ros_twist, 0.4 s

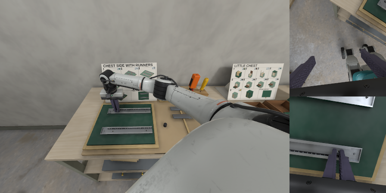R 604 -181 848, 0 0 -100, 61 79 0, 8. L 330 240 1146, 0 0 -100, 0 -100 0, 128. Base. Head -39 41. Camera 136 -53 1361, 59 -47 -66, -63 -78 0

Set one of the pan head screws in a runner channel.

right_twist: {linear: {x: -0.001, y: 0.000, z: -0.013}, angular: {x: 0.00, y: 0.00, z: 0.00}}
right_gripper: {position: 0.024}
left_twist: {linear: {x: 0.000, y: 0.000, z: 0.000}, angular: {x: 0.00, y: 0.00, z: 0.00}}
left_gripper: {position: 0.128}
cmd_vel: {linear: {x: 0.000, y: 0.000}, angular: {z: 0.000}}
head: {pan: 0.00, tilt: 0.00}
